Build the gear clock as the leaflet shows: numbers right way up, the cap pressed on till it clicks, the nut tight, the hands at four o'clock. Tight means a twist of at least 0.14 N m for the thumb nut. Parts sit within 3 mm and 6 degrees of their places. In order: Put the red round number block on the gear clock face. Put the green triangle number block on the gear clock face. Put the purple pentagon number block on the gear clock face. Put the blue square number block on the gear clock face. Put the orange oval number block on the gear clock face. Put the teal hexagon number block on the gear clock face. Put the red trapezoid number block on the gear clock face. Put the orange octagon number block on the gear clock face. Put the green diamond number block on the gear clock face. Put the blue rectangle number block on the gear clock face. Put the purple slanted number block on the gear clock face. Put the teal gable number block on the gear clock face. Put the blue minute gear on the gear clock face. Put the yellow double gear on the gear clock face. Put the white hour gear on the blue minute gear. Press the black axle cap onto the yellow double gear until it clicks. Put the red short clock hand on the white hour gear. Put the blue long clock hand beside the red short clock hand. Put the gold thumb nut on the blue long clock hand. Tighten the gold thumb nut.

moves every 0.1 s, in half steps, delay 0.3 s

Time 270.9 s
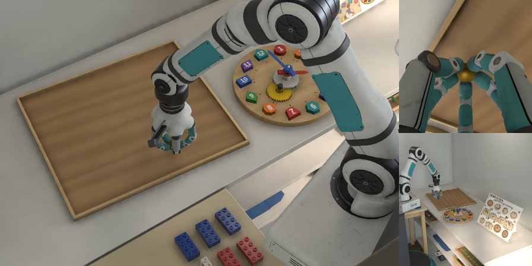C552 R495809491500600500468500595021t500483646i517494646m512515646r489516646l483495646e552669454

R571488556500418500500
R571488554500418500500
R569488554502418498500
R569488554502418498500
R569486554500418500500
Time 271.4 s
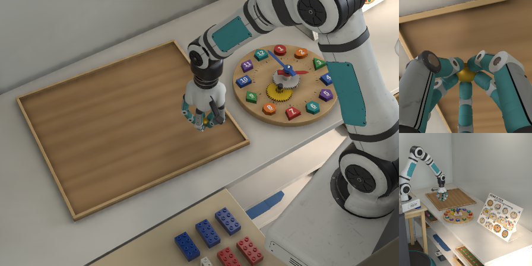C552 R515806506499600499411500546021t500483646i517494646m512515646r489515646l483495646e563666459

R567488552500418500500
R567488554502418500500
R569488554502418498500
R571488554500418498500
R571488554500420500500
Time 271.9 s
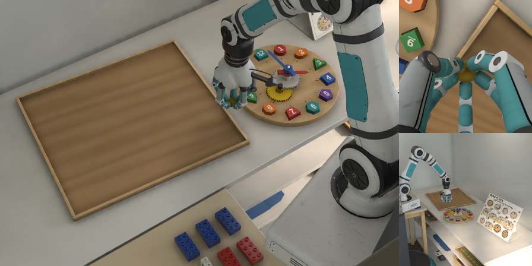C552 R535802523499600500407499463021t500483646i517494646m512515646r489515646l483495646e571665464

R571486556502422500500
R575486558502422498500
R579486561500422498500
R578488563500428500500
R575492558502436500500t500511494i484506490m489487490r509485490l516504490
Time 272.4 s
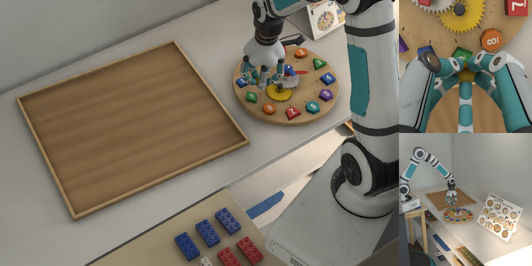C552 R553800537500600500451500413021t500483646i517494646m512515646r489515646l483495646e579666469

R558502543502456500500
R537512526500476500500
R515510511500490498500
Rm491486491l516506490
R500498498502500500500
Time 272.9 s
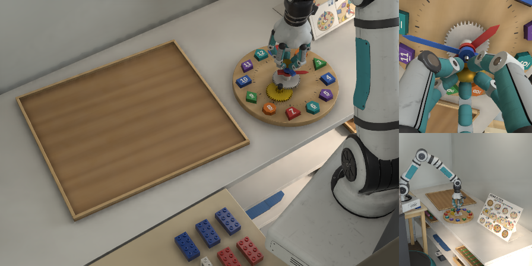C552 R570800552500600499500499400021t500483646i517495646m511516645r488515646l483494646e585670477

hold
hold
hold
hold
R500498496
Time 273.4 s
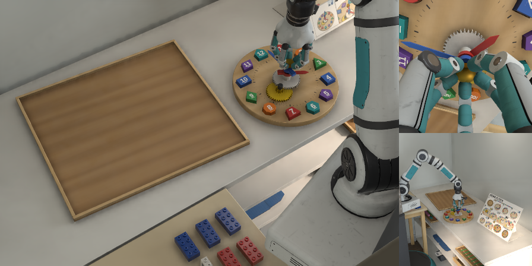C552 R570800552500600500500500400021t500483646i517495646m511515645r488515646l483494646e585670477

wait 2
R500498498
hold
Rt500511495i484504491r511486490l516506490
hold
R500500500
R500504500
R500508498
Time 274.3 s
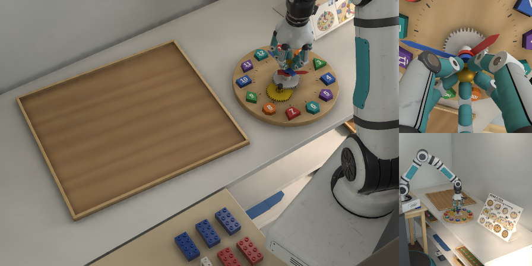C552 R570800552500600500500500400021t500483646i517494646m511515645r489515646l483495646e585670477

R502508498
R502504498
R500502498
hold
hold
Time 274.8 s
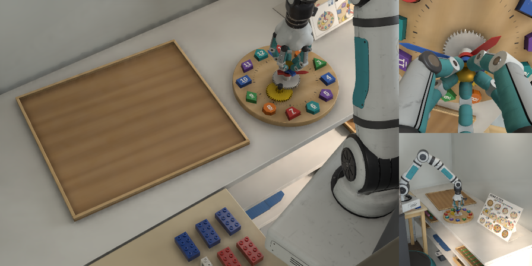C552 R570802552500600500500500400021t500483646i517494646m512515645r489515646l483495646e584671478

R500500498500544500500t500511494i484506491m490488492r509486491l515505491
R500500498500586502500i485506492m491489493r508487492l514505492
R500500498500600502500t500510495i486506492m491490493r507487492l514504493
R500500498500604500500l513504493
R500500498500604500500t500509495i487505492m491490494r507488493
R500500498500604500500m492491494r507488493
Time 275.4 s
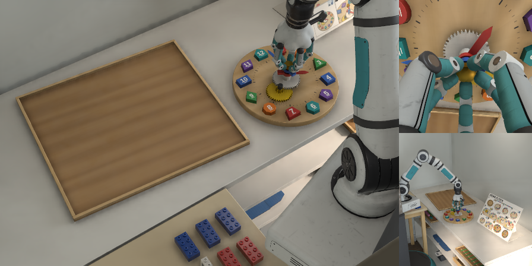C552 R570802552499600500451500413021t500483646i517494646m512515645r489515646l483495646e585670478

R498500498498604500500i487505493l512504493
R498500498498604500500r506488493
R498500498500604500500r506489493
R498500498500602502500
R498500500500602502500
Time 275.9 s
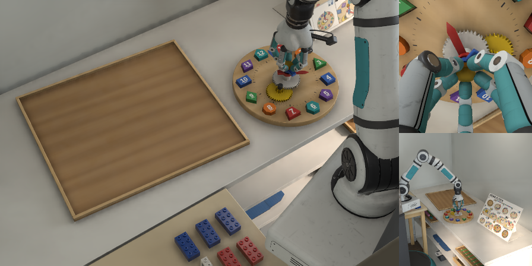C552 R570802552500600500400500503021t500482646i517494646m512515645r489515646l483494646e584670478

R500500500500604500500
R498500500500604500500
R498500500500604500500
R500500500500604502500
R500500500500602502500
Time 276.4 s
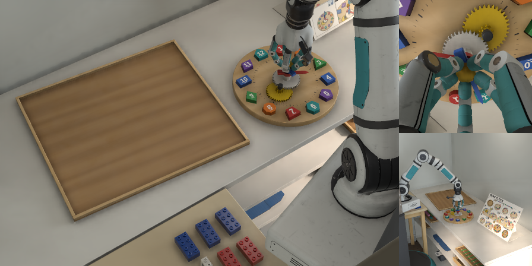C552 R570802551500600500447500585021t500482646i517494646m511515645r488515646l483494646e584670478

R500500500500602500500
R500500500500604500500
R500500500500604500500
R500500500500604500500
R500500500502602500500
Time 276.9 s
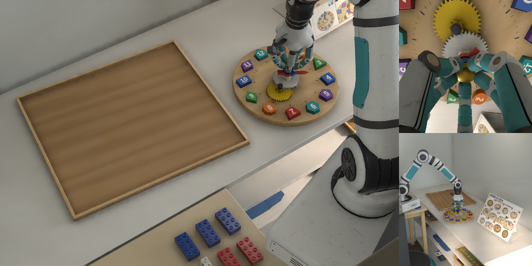C552 R570802551500600500541500591021t500483646i517494646m511515645r488515646l483494646e584670478

R502500500502602500500
R502500500500604500500
R502500500500604502500
R502500500500602502500
R502500498500602500500
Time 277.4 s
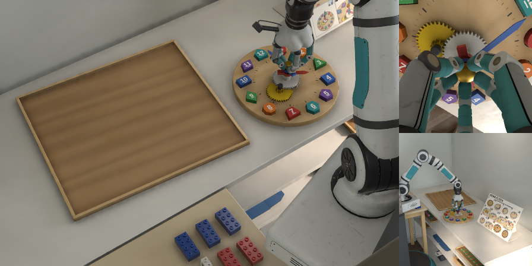C552 R570802552500600500597500526021t500483646i517494646m511515645r488515646l483494646e584671478

R500500498500602500500m494491495r508490494l513504494
R500500498500602500500
R502500498500604500500
R502502498500596500500
R502502498500558500500
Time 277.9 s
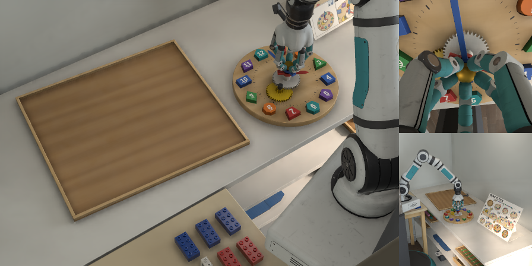C552 R570802552499600500575501434021t500483646i517494646m512515646r489516646l483495646e584670478

R500500498500520500500r506488494l512503493
hold
hold
Rt500507497i490504495m494493496r505491495l509502495
Rt500502499i497501499m498498499r502497499l503501499
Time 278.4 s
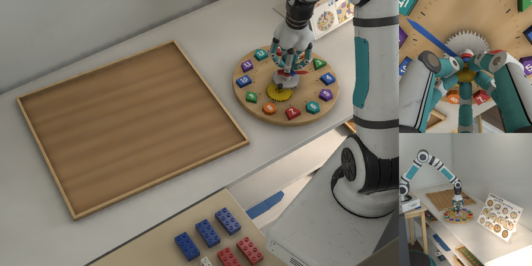C552 R570802552499600501538501407022t500482646i517494646m512515646r489515646l483494646e584670478

Rt500499500i501500500m501500500r500501500l500500501
Rl499500500
Rt500499500m500501500r499501500
R502500498i500500499m500501500l499500500
Rt500497500i502499500m501502500r498502500l497499500
Rt500497499
Rt500498500i502499500
Rt500499500
R500498498500492500500t500499500i501500500l499500500
R500496498500456500500t500499500
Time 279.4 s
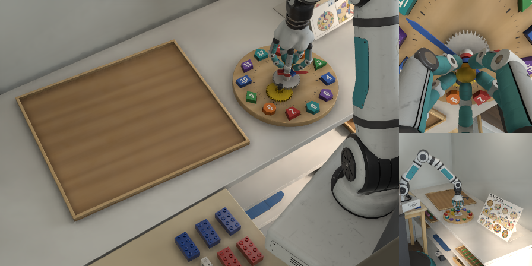C552 R570803552499600501538501407029t500478646i520493646m514518646r487519646l479493646e584670478

R500494498500416500500
R502496500500398500500i501500500
R502498500500396500500l499499500
R502498498502396500500
R500498498502396500500m500501500
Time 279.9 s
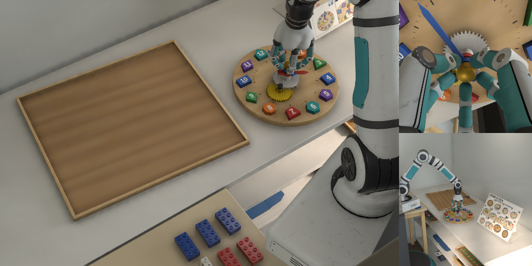C552 R569802552499600500573500432030t500477646i521493646m514518646r486519646l478493646e584670478

R500498498500396500500
R502498498500394500500
R502498498500394500500
R502498498500396500500
R500498498500396500500
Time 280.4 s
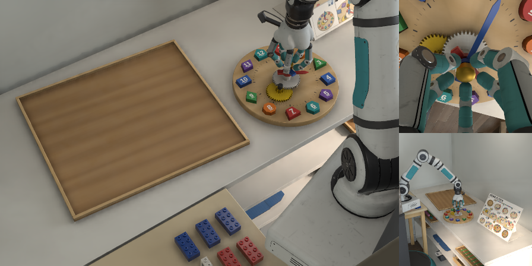C552 R570802552500600500594500535031t500477646i522493646m514519646r486519646l478492646e584670478

R500498498502396500500
R500498500502394500500
R502498498500394500500
R502500498500396500500
R502498498500396500500
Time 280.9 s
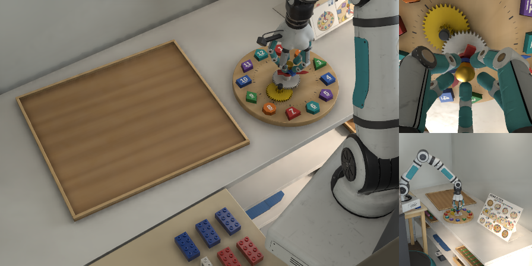C552 R569802552499600501521499598031t500477646i522493646m514519646r486519646l478492646e584670478

R500498498500396500500
R500498500500396500500
R502498498502394500500
R502498498502394500500
R500498498502396498500
